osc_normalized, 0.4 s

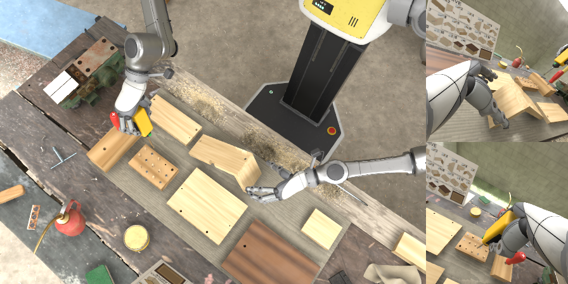R 730 -265 1063, 2 20 -98, 100 0 2, 35, tips 14 25 134, 26 76 135, 6 77 135, -11 46 60. L 594 88 907, 8 -88 -48, -100 -7 -3, 104, tips 9 10 133, 25 -110 136, 7 -111 135, -11 -112 131. Base. Camera 999 182 2055, -33 -23 -92, -61 79 2

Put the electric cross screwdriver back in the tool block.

[0.353, -0.428, -0.031, -0.157, 0.010, -0.037, 0.61, -0.006, 0.000, 0.000, 0.000, 0.000, 0.000, 0.000, 0.000, 0.000, 0.000, 0.000, 0.000, 0.030, 0.276, 0.099, 0.412, 0.066, 0.096, -1.00, 0.000, 0.000, 0.000, 0.000, 0.000, 0.000, 0.000, 0.000, 0.000, 0.000, 0.000, 0.000, 0.000, 0.000, -0.001]
